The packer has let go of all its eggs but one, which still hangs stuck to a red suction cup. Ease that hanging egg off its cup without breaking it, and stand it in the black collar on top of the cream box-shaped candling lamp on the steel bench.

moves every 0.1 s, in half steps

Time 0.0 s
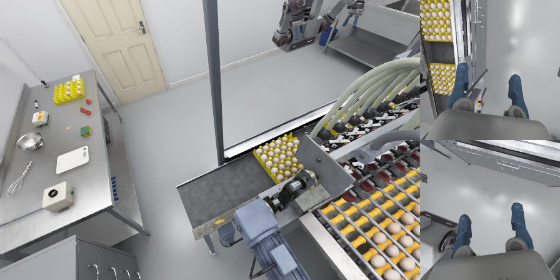C551 R630639564533594491445511417072e625614623 L726650607480593471478525594072e750618676

hold
B503498501
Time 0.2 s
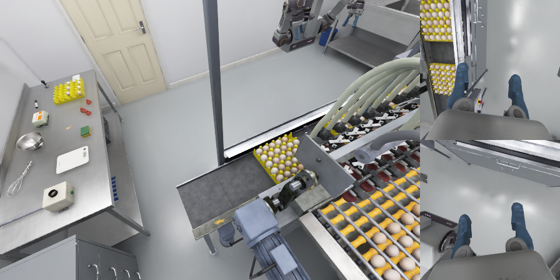C551 R630639564533594491445511417072e625614623 L726650607480593471478525594072e750618676

B510493505
B519486510
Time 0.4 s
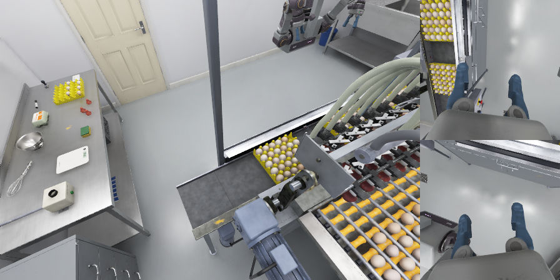C551 R630639561534594491446511416072e625614620 L726650605480593471477525594072e749618674

B529480514
B537474518
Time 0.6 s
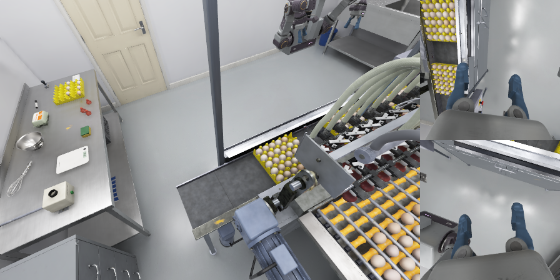C551 R632639551534594492448511415072e625614612 L726650598481593470475525594072e748618669

B544470521
B549466523
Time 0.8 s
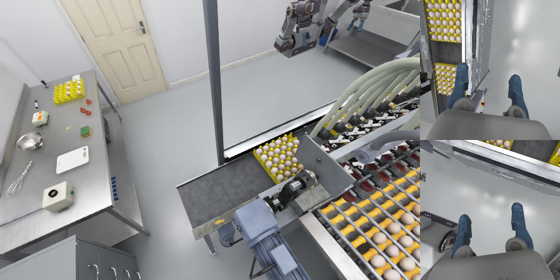C551 R634639538534594493451511413072e625614600 L727650587482593469472525593072e747618660

B552464525
B553464526
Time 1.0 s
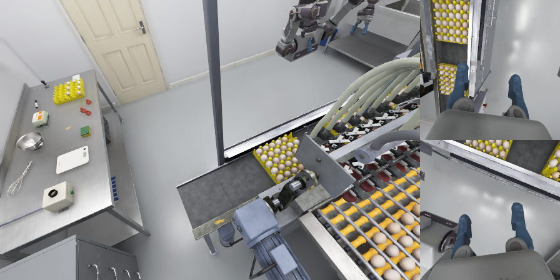C551 R637639522534594494455511412072e626614584 L728650575483593469468525591072e745618649

B552465525
B550467524
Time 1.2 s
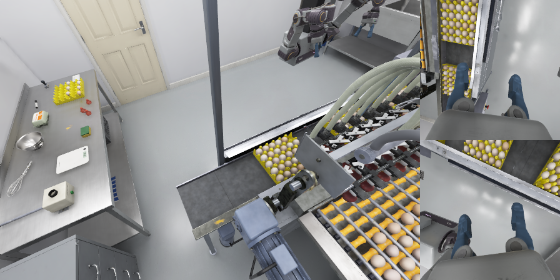C551 R641639508534594496458511410072e627614569 L730650564484593468465525590072e744618638

B545469522
B539473519
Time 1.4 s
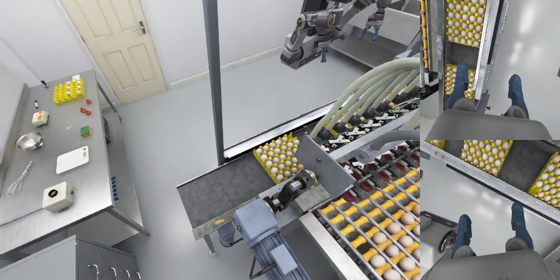C551 R645639495535594497461511409072e629614555 L732650554485593467462525589072e743618628

B531479515
B522485511
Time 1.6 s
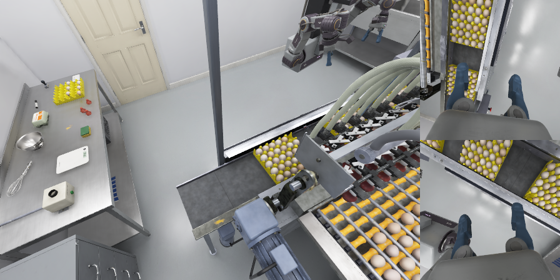C551 R647639487535594497463511408072e631614545 L733650548486593467460525588072e743618621

B512491506
hold
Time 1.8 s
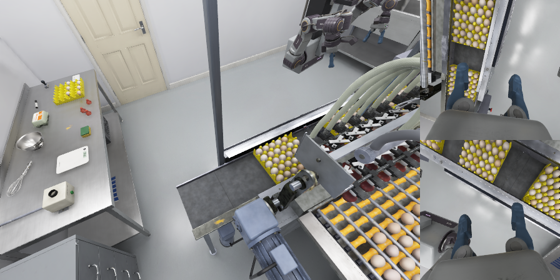C551 R648639484535594498464511408072e632614541 L734650546486593467459525588072e743618618

hold
hold
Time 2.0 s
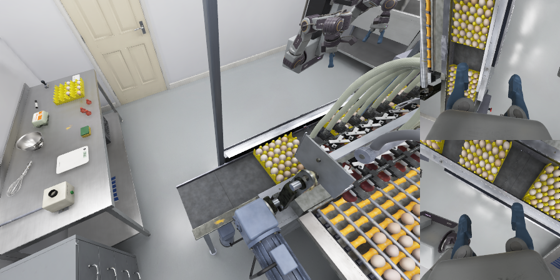C551 R648639485535594498464511408072e631614541 L733650547486593467459525588072e743618618

hold
hold
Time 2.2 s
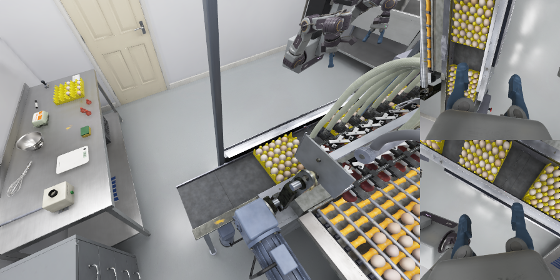C551 R648639485535594498464511408072e631614541 L733650547486593467459525588072e743618619

R503520485498502504500
R507542469497502505500e481508469
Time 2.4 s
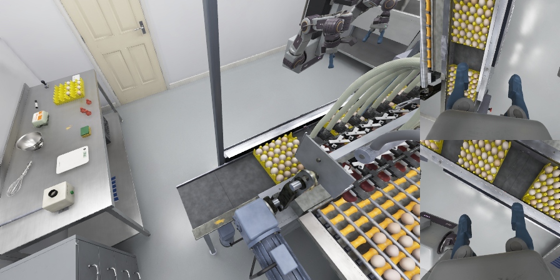C551 R648641483534594497463510408072e632614541 L733650547486593467459525588072e743618619

R508566455495502509500e446516454
R512576447493504511500e418524445
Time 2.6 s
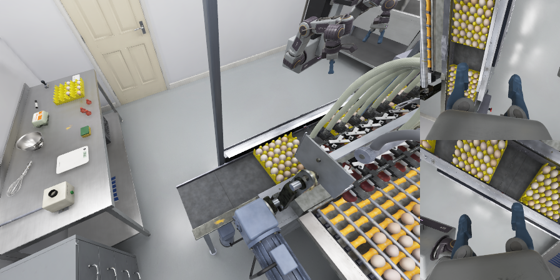C551 R649648479531595496462508408072e628615536 L733650547486593467459525588072e743618619

R517586438489504511500e408536440
R526590429481506508500e416540441
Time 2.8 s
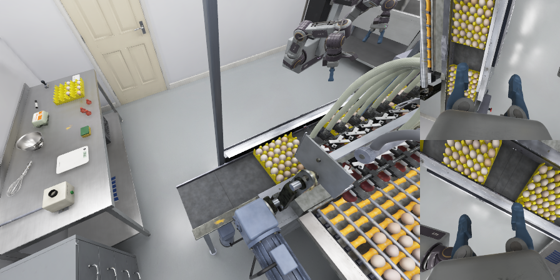C551 R651656473527596493461504408072e620618531 L733650547486593467459525588072e743618619

R535592422474506503500e428546444
R547592420470506498500e443552443
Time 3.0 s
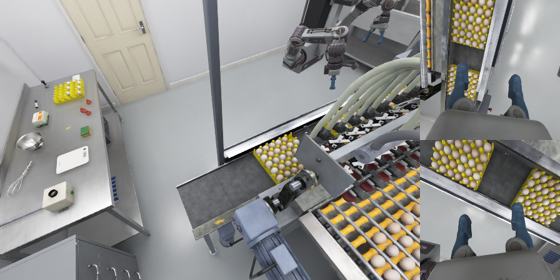C551 R653662468525596488460499409072e614622525 L733650547486593467459525588072e742618618

R555588421465506492500e453556443
R562584423463508486500
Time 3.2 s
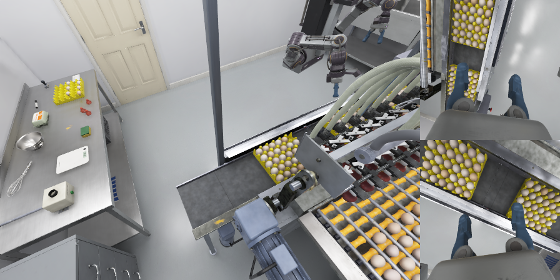C551 R659673459527593476458489410072e611627520 L733650547486593467459525588072e743618618

R566576428461510480500
R569568436460512475500
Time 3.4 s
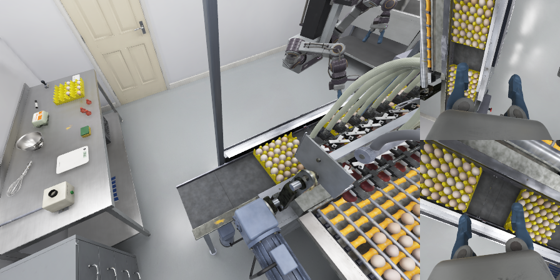C551 R665680453531588464454481413072e608632516 L733650547486593467459525588072e743618618

R568556444462512471500
R566544451465514469500
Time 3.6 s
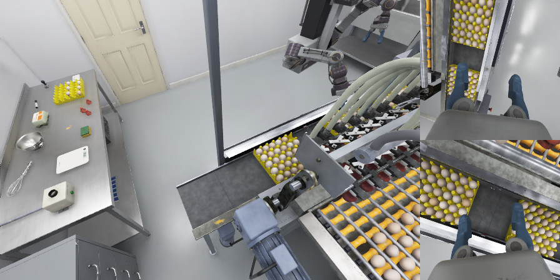C551 R671685448536581454449476418072e607636512 L733650547486593467459525588072e742618618

R561532457468516466500
R556524464470516465500
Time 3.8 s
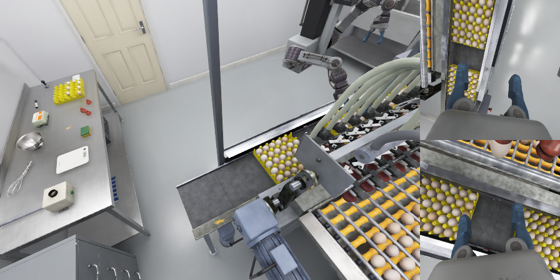C551 R676688444541572445442474423072e607639510 L733650547486593467459525588072e742618618

R549518469472516464500
R546510471474518464500
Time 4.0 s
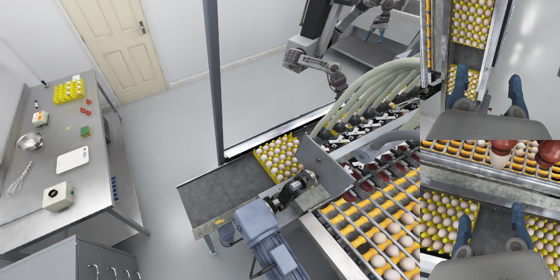C551 R681689441545563437436474428072e607642508 L733650547486593467459525588072e742618618

R539504472476520463500
R531498475479520463500
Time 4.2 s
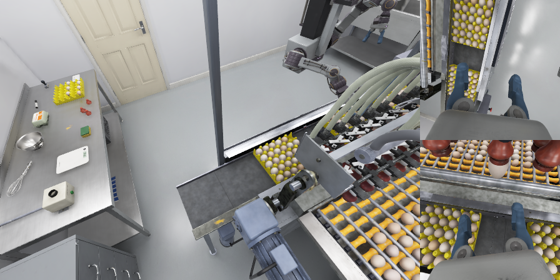C551 R684689439547553430428477434072e608644506 L733650547486593467459525588072e742618618

R526494477480520462500
R522492480482520464500
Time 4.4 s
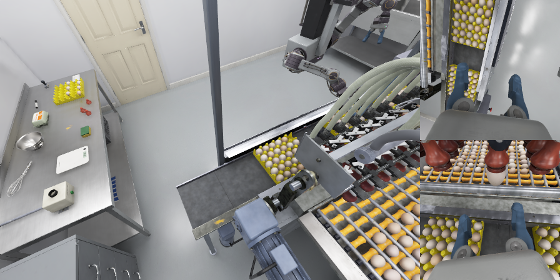C551 R686689437548546425424480439072e608647504 L733650547486593467459525588072e743618618

R514490482482520464500
R506488482483520465500
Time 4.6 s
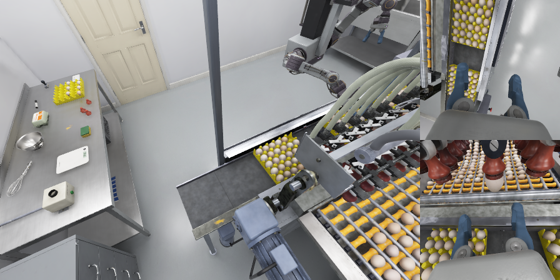C551 R688688435547534419417487446072e609648503 L733650547486593467459525588072e743618618

R500488484487518470500
R500490487490516475500
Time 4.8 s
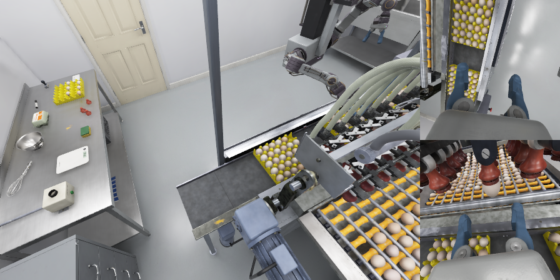C551 R688687433545527415413493451072e609650502 L733650547486593467459525588072e743618618

R500492490491512479500
R499494493493510485500
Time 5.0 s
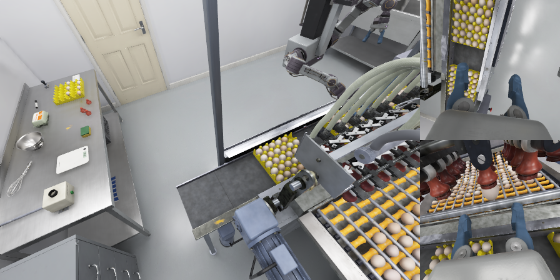C551 R688686433544523413411497454072e610651502 L733650547486593467459525588072e743618618

R499496496495506491500
hold
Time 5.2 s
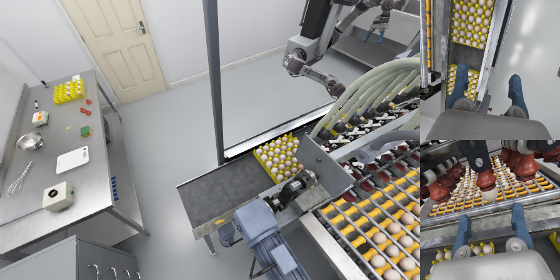C551 R687686432543520412410500457072e610652501 L733650547486593467459525588072e743618618

hold
hold
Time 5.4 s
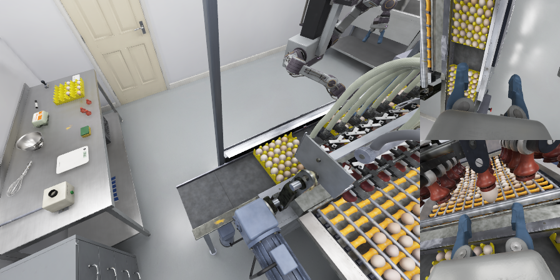C551 R687686432543519412410500457072e610652501 L733650547486593467459525588072e743618618

R508502484
R516502465
